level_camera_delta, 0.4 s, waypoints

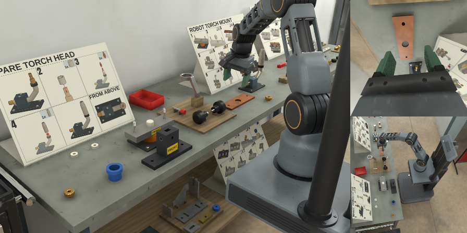R 240 509 1344, -7 99 10, -82 -12 56, 69. Base. Camera 616, 0 45 89, 100 -1 0

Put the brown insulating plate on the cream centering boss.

R526533521489517493500 B500500500
